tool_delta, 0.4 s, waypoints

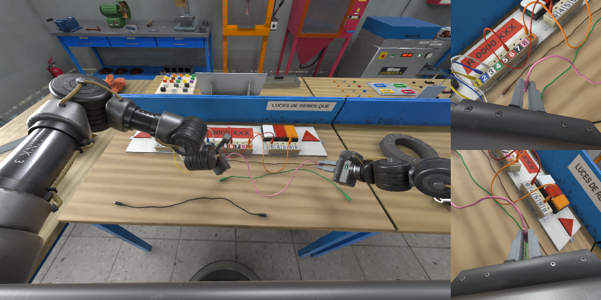R 376 516 374, -37 67 64, 37 -52 77, 10. L -5 517 406, 31 76 57, 57 34 -75, 10. Base. Head 0 49. Camera 621, 0 75 66, 100 0 0

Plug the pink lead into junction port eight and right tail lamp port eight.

R521539547466517553490 L553500540524530464490 B500500500
